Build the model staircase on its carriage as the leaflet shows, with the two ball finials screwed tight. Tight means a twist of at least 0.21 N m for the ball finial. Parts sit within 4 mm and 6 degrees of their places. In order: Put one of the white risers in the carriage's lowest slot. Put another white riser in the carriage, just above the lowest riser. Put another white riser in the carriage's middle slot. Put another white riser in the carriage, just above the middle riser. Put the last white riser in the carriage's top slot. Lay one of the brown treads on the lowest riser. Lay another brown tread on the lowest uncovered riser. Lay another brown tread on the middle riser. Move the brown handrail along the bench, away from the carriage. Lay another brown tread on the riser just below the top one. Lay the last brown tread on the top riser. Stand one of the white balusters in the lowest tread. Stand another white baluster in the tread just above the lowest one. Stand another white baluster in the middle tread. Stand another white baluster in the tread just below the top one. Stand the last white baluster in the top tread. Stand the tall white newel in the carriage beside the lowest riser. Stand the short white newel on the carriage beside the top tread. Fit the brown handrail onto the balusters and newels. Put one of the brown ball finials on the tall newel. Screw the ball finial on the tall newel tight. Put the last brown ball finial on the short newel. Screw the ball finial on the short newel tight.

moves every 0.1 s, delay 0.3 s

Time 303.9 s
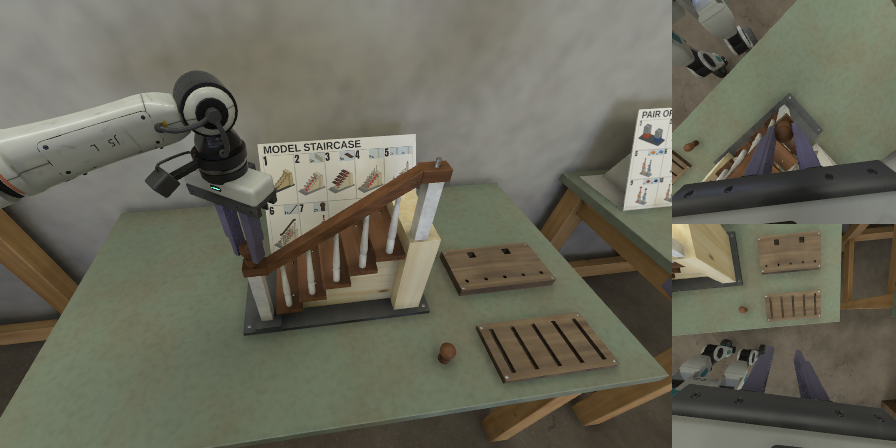C543 R603570300500600500599500489038e635522235 L462598340500600500414500552030e400539299 E506543

L500502500500501500500
hold
hold
hold
hold
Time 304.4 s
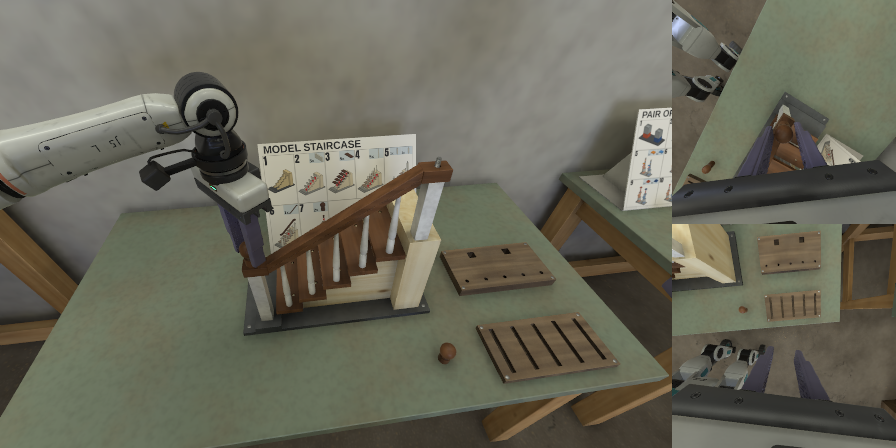C543 R603570300500600500599500489038e635522235 L462599340500600500427500568040e400539299 E506543

L500500500500489500500
L500500500500476500500
L500500500500462500500
L500500500500452500500
L500500500500448500500
L500500500500447501500e500499500
L499500500500446501500
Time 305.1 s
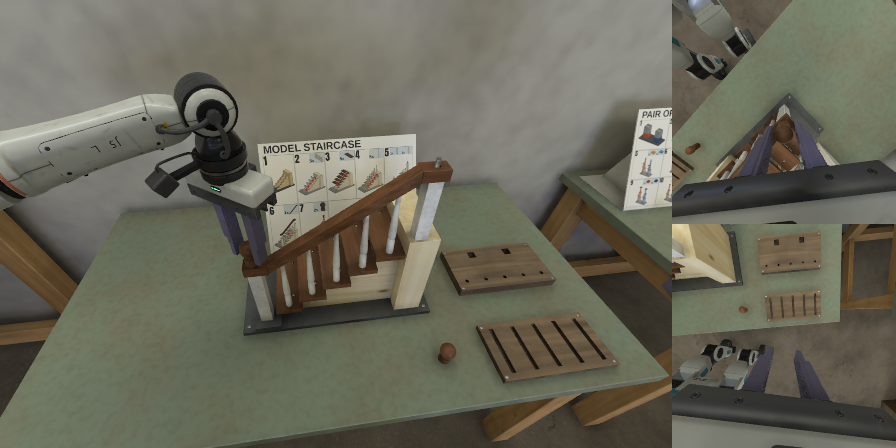C543 R603570300500600500599500489038e635522235 L462599340500600500408500539040e400539299 E506543

L500500500500446500500
L500500500500447500500
L500500500500447500500
L500500500500447500500
L500500500500447500500
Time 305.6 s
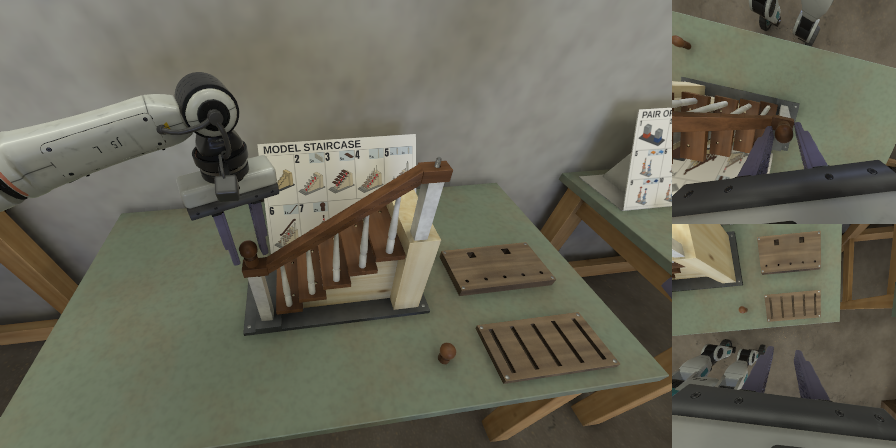C543 R603570300500600500599500489038e635522235 L462599340500600500418499443040e400539299 E506543

L500500500500446500500e498499499
L500500500500446500500
L500500500500447500500
L500500500500447500500
L500500500500447501500
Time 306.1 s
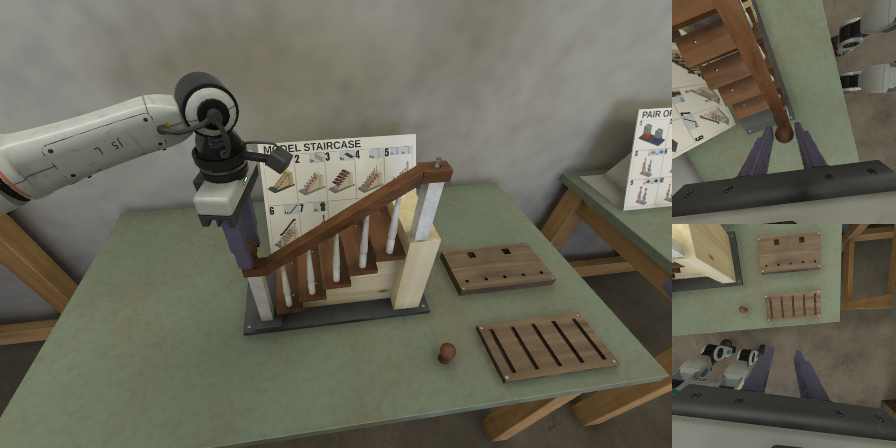C543 R603569300500600500599500489038e635522235 L462599340500600499504499400040e400540299 E506543

L500500500500447501500
L500500500501447500500
L500500500501446500500
L500500500500446500500
L500500500500447500500
